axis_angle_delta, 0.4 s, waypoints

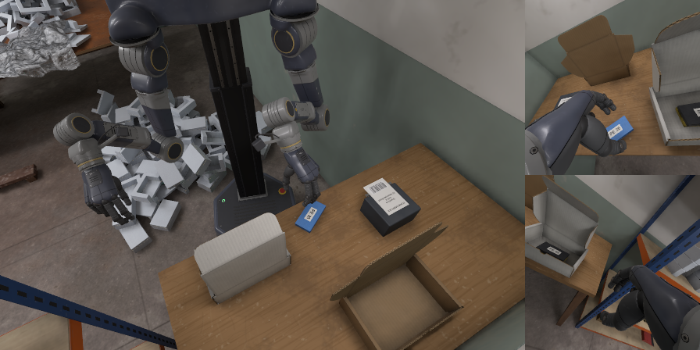R 420 -317 1033, 15 13 -98, 95 24 18, 46, tips 15 16 124, 23 77 125, 6 78 125, -10 40 66, -21 39 59. L 422 148 979, 16 -18 -97, -78 -63 -1, 60, tips 15 -10 125, 24 -85 126, 6 -85 126, -10 -40 66, -21 -39 60. Base. Camera 845 43 1643, -61 2 -79, 14 99 -8

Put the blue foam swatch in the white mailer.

right position: 0.0 0.1 0.0; gripper: 4.7; thumb: 0.0 0.0 0.0; index: 0.0 0.0 0.0; middle: 0.0 0.0 -0.1; ring: 0.0 0.0 -0.1; little: 0.1 0.0 -0.1
left position: 0.6 4.5 -7.5; rotation: 0.57 0.60 0.56 16.5; gripper: 7.9; thumb: 0.0 1.0 0.0; index: 0.0 -0.9 0.0; middle: 0.0 -0.9 0.0; ring: 0.0 0.1 0.0; little: 0.0 0.0 0.0
base: 0.0 0.0 0.0
